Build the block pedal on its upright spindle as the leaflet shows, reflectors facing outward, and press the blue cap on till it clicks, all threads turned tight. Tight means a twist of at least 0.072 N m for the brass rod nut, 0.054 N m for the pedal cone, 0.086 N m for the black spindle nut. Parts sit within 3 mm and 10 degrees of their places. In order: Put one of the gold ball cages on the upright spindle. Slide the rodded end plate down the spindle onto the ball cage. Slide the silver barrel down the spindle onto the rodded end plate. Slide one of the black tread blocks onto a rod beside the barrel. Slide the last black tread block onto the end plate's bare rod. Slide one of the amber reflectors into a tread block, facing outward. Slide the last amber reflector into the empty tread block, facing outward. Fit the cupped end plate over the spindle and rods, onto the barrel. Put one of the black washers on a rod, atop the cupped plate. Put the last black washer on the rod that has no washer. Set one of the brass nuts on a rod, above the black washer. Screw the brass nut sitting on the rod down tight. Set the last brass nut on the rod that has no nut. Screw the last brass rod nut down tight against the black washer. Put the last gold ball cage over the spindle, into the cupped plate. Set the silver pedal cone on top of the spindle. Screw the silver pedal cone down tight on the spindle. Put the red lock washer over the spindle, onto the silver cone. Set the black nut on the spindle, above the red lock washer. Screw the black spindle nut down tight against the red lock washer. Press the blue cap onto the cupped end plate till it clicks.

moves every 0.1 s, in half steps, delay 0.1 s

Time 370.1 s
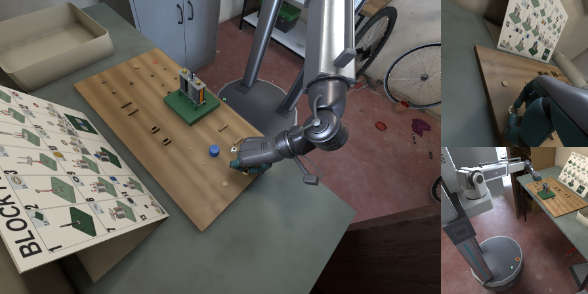C559 R527626306496600500400496506000t518533604i519561605m507533574r492529568l484531559e561571332

hold
hold
hold
R496488506
R491476511
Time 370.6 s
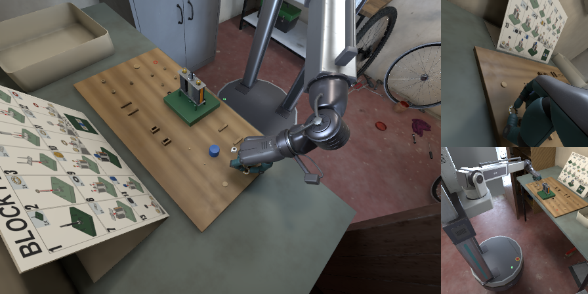C559 R527625306496600500400496506000t518533604i519561605m507533573r492529567l484531559e561570332

R482470523
R474468532
R467468546
R460466556502502500500
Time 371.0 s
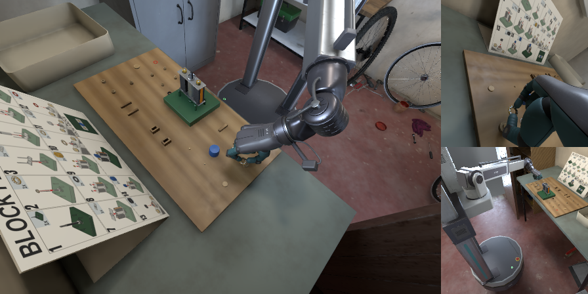C559 R523619313496600500400496506000t518533604i519561605m507533573r492529567l484531559e557564339

R454464567
R447460575
R447458579
R445458581500502500500
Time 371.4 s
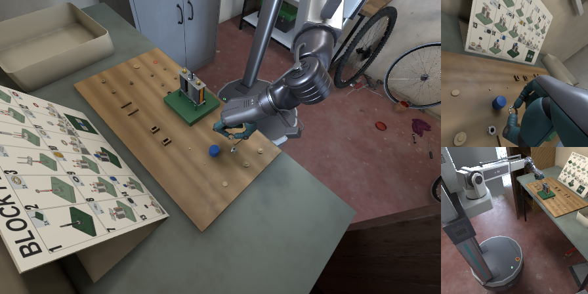C559 R512610328496600500400496507000t518533604i519561605m507533573r492529567l484531559e549556353

R445458581
R445458581
R445458581
R445460579502502500500
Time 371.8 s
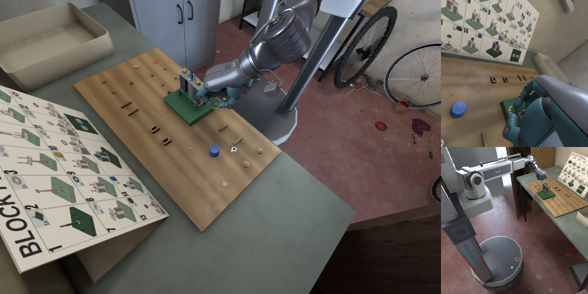C559 R501601345496600500400496508000t518533604i519561605m507533573r492529567l484531559e540548370

R445458577
R447462575
R454470565
R462480554
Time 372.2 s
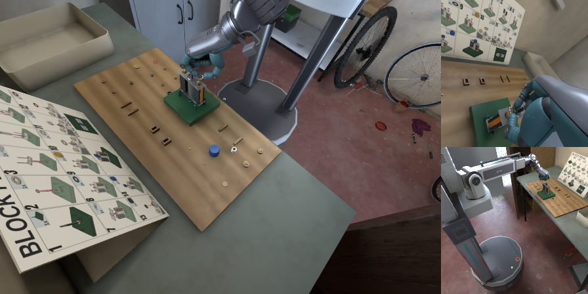C559 R491593360496600500400496508000t518533604i519561605m507533573r492529567l484531559e532542384

R471494538
R482506525
R491508511
R496504504
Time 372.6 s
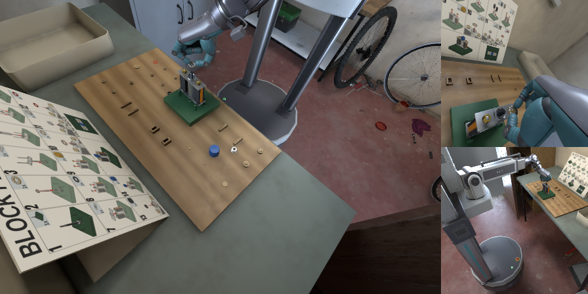C559 R487593367496600501400496508000t518533604i519561605m507533573r492529567l484531559e529541389

R498502500
hold
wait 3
R498502498
hold
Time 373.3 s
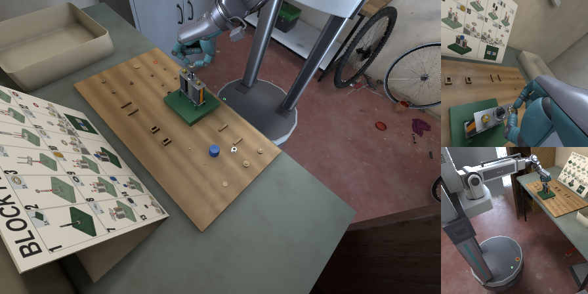C559 R487593366496600501400496508000t518533604i519561605m507533573r492529567l484531559e529542389

hold
hold
R498502494498500504500
R499506490496500506500
R501510488496500506500
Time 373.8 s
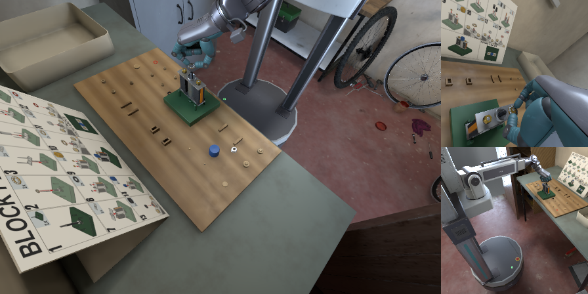C559 R487594365494600499401494508000t518533604i519561605m507533573r492529567l484531559e530543388

R499510490498500506500
R498510494
R498510498
R498510500
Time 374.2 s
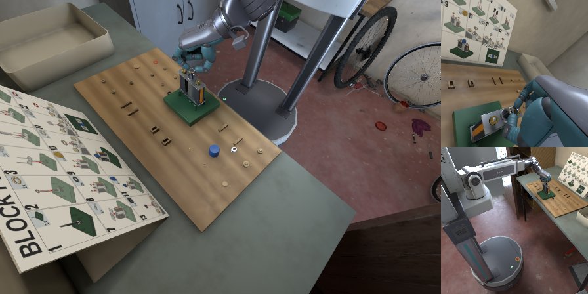C559 R487596364491600498401491509000t518533604i519561605m507533573r492529567l484531559e531545388

R498510500t499503497i501495498
R498512500
R498512500
R498510500
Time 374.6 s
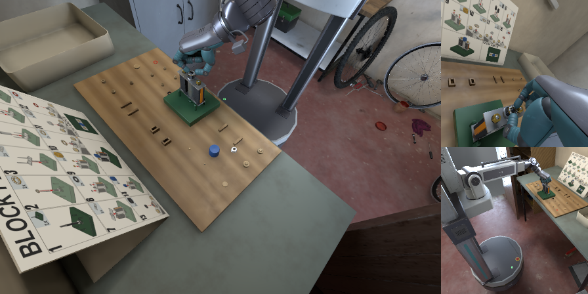C559 R487599364491600498401491509000t518534603i519562605m507533573r492529567l484531559e531547387

R498508500
hold
R498502500
hold
hold
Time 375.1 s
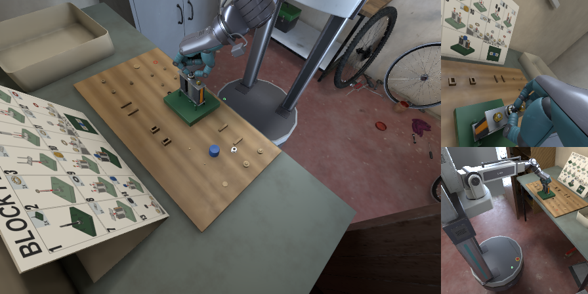C559 R487600364491600498401491509000t518534603i519562605m507533573r492529567l484531559e531548387

Rt499501499i500497498r500500499l500500501
R498498500t500499500i500500499r500500499l500500499
Ri500501500r500500501l501500500
Rr499500500l501500500
Rt500498500i500503501m500500502r500500502l500500502
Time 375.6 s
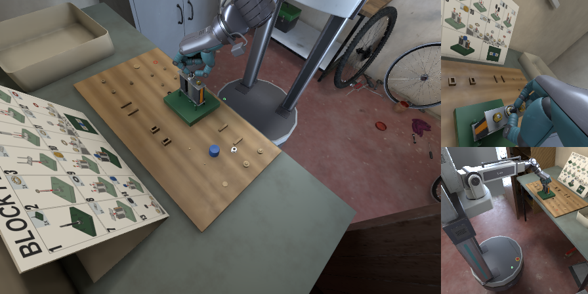C559 R487599364491600498401491509000t518534603i519562605m507533573r492529567l484531558e531548387

Rt500495501i499504500m500502508r500501504l499500502
Rt500496501m500503509r500502505l499501508
Rm500503509r499502505l499500506
R498498500t500501500i500499499m500501503r499501506l499501507
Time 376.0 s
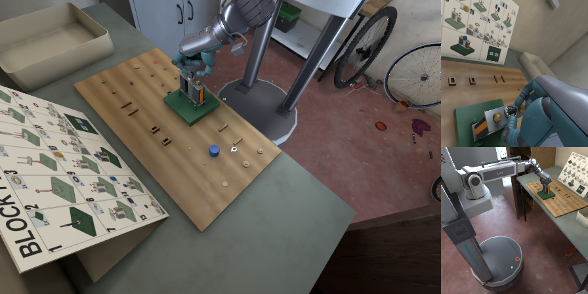C559 R487599364491600498401491509006t518529604i518566605m507535582r492531573l482531564e531548387

R500488498m499501503r499501503l500501502
R502478496t500501500i500499500m499501503r500501503l500501502
R511474485r500500502l500501502
R520474471500500498500
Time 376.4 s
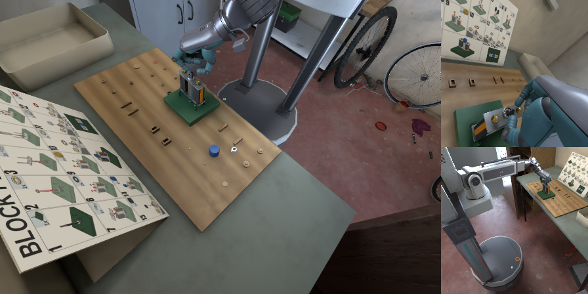C559 R488595363491600498401491509005t518531604i518566605m506536585r491531577l482532567e532545386

R531480458m500500501r500500501l500500504
R542490447500500498500
R548508437500500498500l500500502
R552528433500500496500
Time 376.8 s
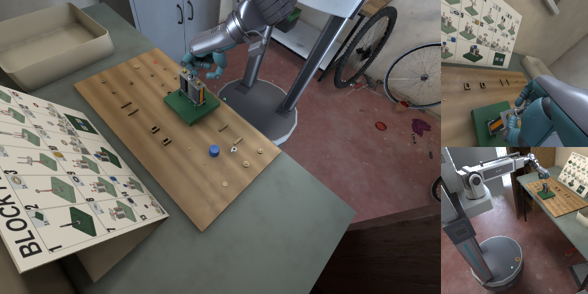C559 R497593352492600498401492509005t518531604i518566605m506536586r491532578l482532570e538543377

R552546433500500496500
R550556437500500496500
R548562437500498494500
R548562437500498494500
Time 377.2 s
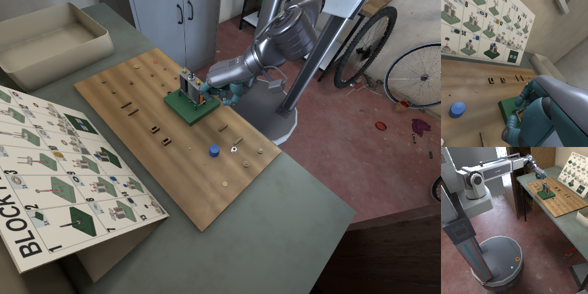C559 R508605338495600499400495509005t518531604i518566605m506536586r491532578l482532570e546552363

R546560441
R544556445500500496500
R535552454
R526544464
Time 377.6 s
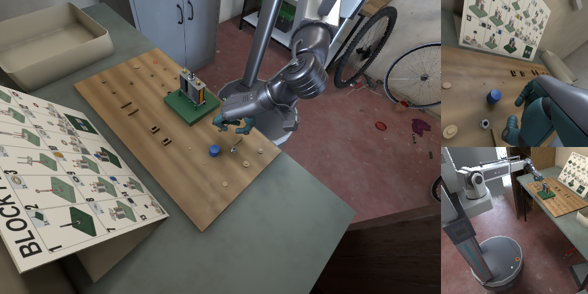C559 R517617326497600500400497508005t518531604i518566605m506536586r491532578l482532570e552562351

R517536479
R507528488500500498500
R502516496
hold
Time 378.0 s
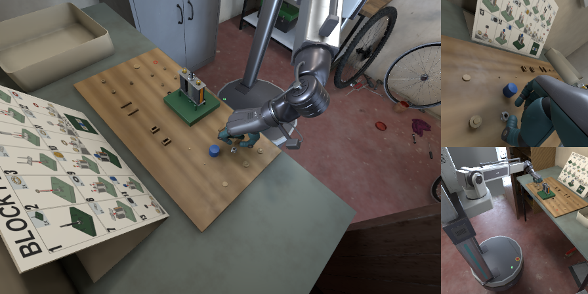C559 R520623323498600500400498509005t518531604i518566605m506536586r491532578l482532570e554567348

hold
R498500500
R496502500
R496508500500498498500
R496516498
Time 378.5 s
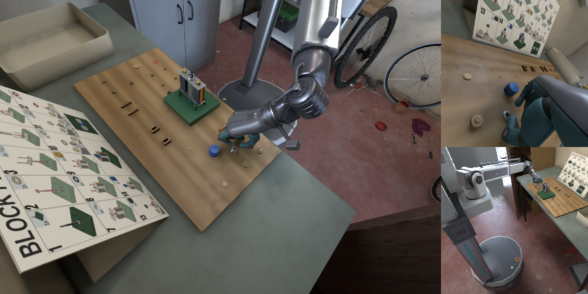C559 R520624323498600500400498508005t518531604i518566605m506536586r491532578l482532570e554567348

R498520498500498500500
R498520500
R498516500
R498512500
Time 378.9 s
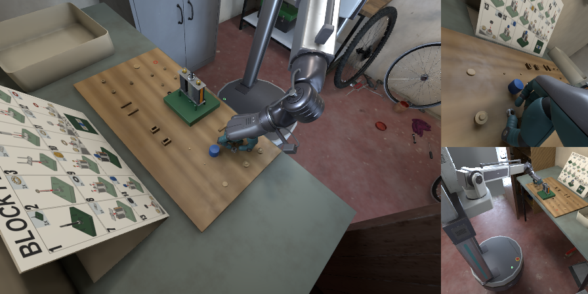C559 R520628323498600500400498507005t518531604i518566605m506536586r491532578l482532570e554571348

R498506500
hold
Rt500501500i500498500
Rt500505500i501495499
hold
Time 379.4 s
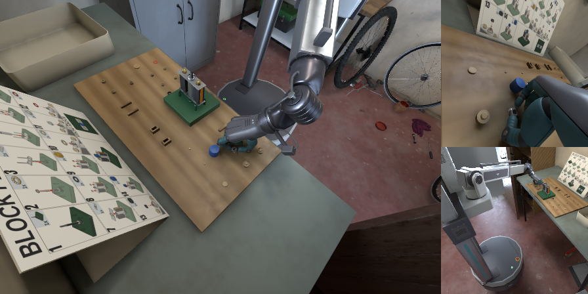C559 R520629323498600500400498507003t518532604i518564605m506536586r491532578l482532570e554572348

Ri501495499
Ri501495499
Rt500501500
Rt500498499i500499499r500500499l501500500
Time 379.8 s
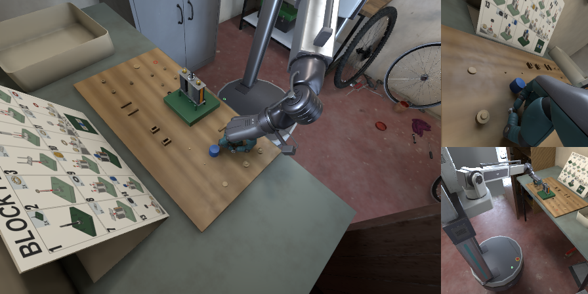C559 R520628323498600500400498507000t518535604i519559604m506536586r491532578l482532570e554572348

Rt500499499i500499499m500499497r500499496l501500497
Rt500502498i500497498m500498496
Rt500503499i500497499m501498496r500499496l501499496
Rm501499496r500499496l501499497
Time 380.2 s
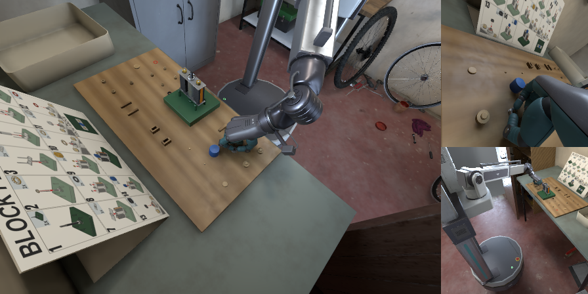C559 R520628323498600500400498507000t518535604i519559604m506534583r491531575l482532567e554572348

Rt500502499r500499496l501500497
Rm500500497r500499496l501500498
hold
R498496500
R498488500
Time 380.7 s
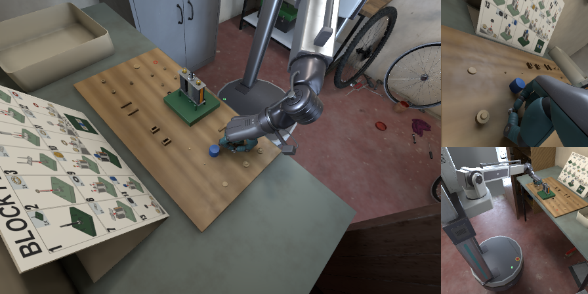C559 R520628323498600500400498507000t518535604i519559604m507534579r492530571l483531564e554571348

R496482502
R496480502
R498486500
hold
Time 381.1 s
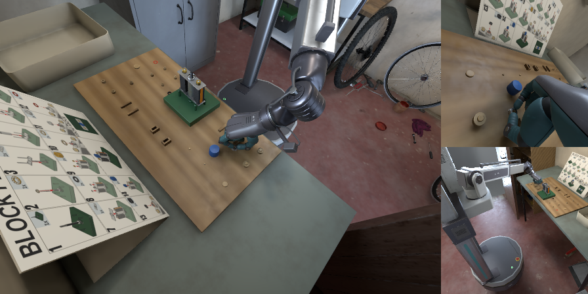C559 R520625323498600500400498507000t518535604i519559604m507534579r492530571l483531563e554568348

R498500500
hold
R498498502500498500500
R496486502500492500500
R494472504500484500500
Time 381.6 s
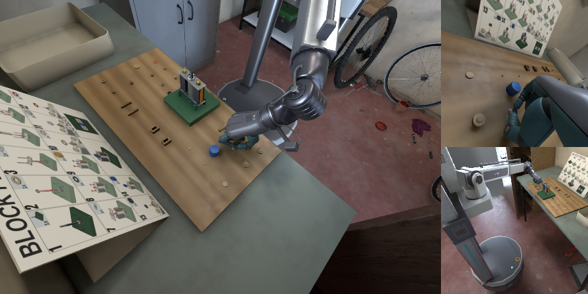C559 R520624323498600500400498506000t518535604i519559604m507534579r492530571l483531564e554567349

R487460511500474500500
R481452521500464500500
R468450534498448500500
R457450547498434500500
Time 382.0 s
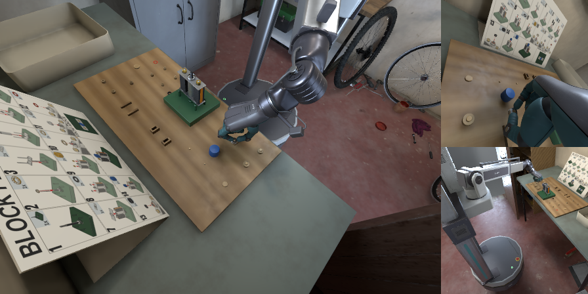C559 R517615326498600500401498484000t518535604i519559604m507534579r492530571l483531563e549559360

R448456555500426500500
R446460557500422500500
R446462557498420500500
R446462557498420500500
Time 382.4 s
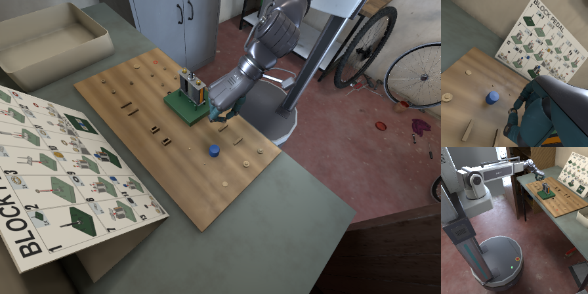C559 R508607335499600500420499440000t518535604i519559604m507534579r492530571l483531563e538553378

R444462557498420500500
R444464555498422500500
R442462556498422500500
R442460558500422498500
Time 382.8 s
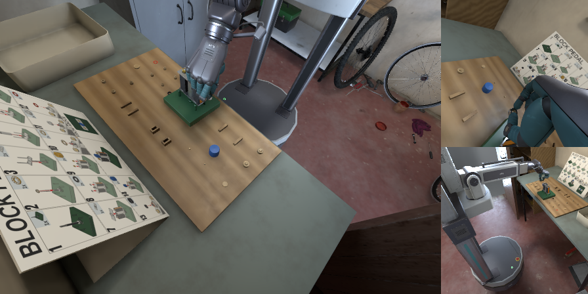C559 R496598349499600498473498404000t518535604i519559604m507534579r492530571l483531563e513544398

R446466555500432498500
R451474549500446498500
R461490538500460498500
R474504524500474498500
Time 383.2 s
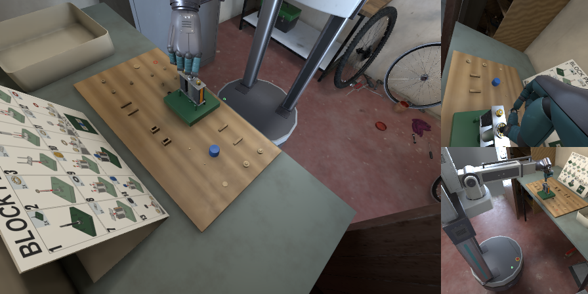C559 R486592360500600497518497402000t518535604i519559604m507534579r492530571l483531563e494540405

R487508511502488498500
hold
hold
hold
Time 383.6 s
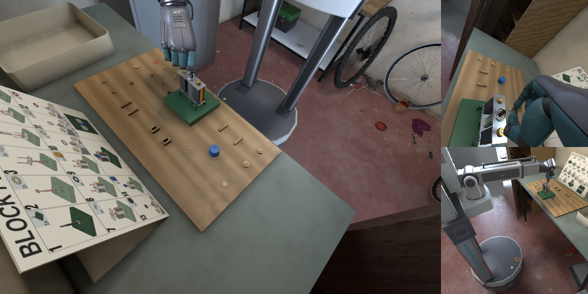C559 R483593362501600498526497403000t518535604i519559604m507534579r492530571l483531563e491541405

R502502500
R506504500
R508506501
R508506501
R506508500
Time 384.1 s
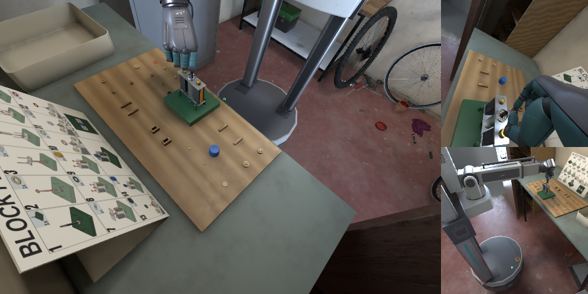C559 R485593362501600498526498403000t518535604i519559604m507534579r492530571l483531563e493542405

R506510498
R504510498
R500510500
R498510500
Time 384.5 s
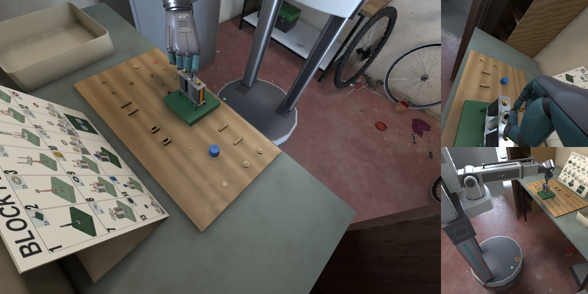C559 R486595362501600498526498403000t518535604i519559604m507534579r492530571l483531563e493543405

R498512500
R498500500
R498494498
hold
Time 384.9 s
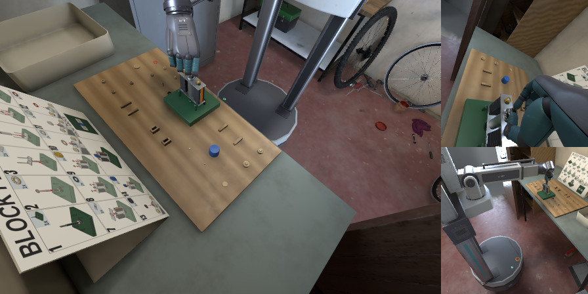C559 R486596362501600498526498403000t518535604i519559604m507534579r492530571l483531563e493544405

hold
hold
hold
R498490500
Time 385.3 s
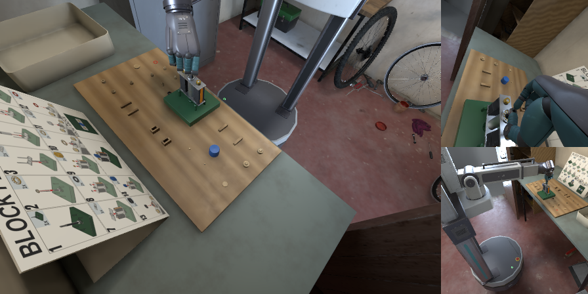C559 R486596362501600498526498403000t518535604i519559604m507534579r492530571l483531563e493544405

R498484500
R500488500
hold
hold
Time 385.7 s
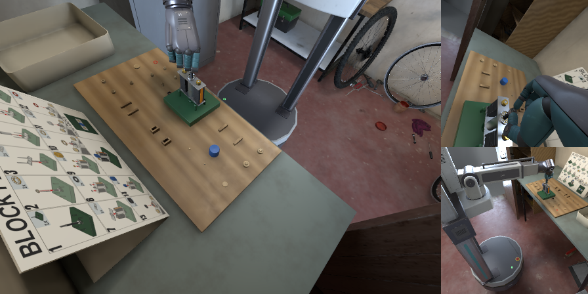C559 R486594362501600498526498403000t518535604i519559604m507534579r492530571l483531563e494542405

hold
R498502498
R496506498
R496510498
R498512500
R498512500
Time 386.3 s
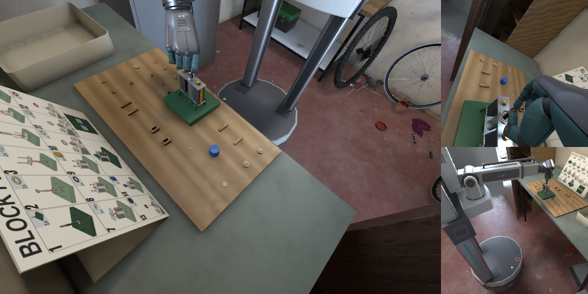C559 R486595362501600498526498403000t518535604i519559604m507534579r492530571l483531563e493543405

R498510500
R500498500
R500494500t500502500i500498499m500500499r500500498
hold
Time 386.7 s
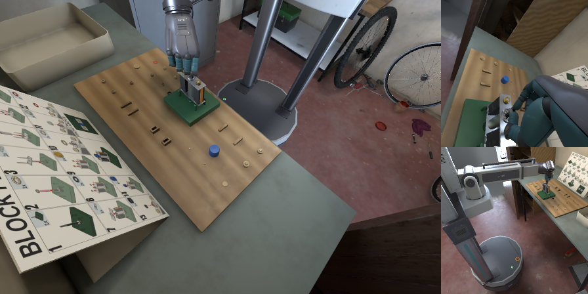C559 R486596362501600498526498403000t518537603i519556603m507534579r492530571l483531563e493543405

Rt500502500
Rt500502500i500498500
R498500498
hold
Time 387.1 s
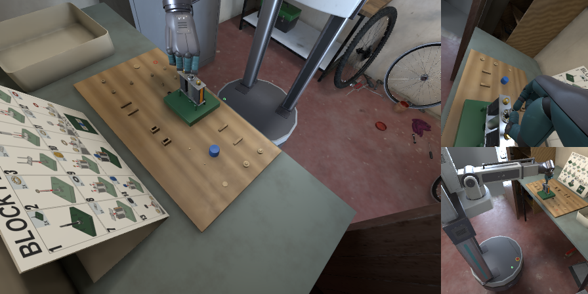C559 R486596362501600498526498403000t518538603i520554602m507534578r492530571l483531563e493543405

Rt500499500i500502500m500500502r500500501l501500502
Rt500496500i499507502m500501505r500501503l500501504
Rt500494502i499510502m499501506r499502507l500501505
Rt500495501i499508502m499501505r500501504
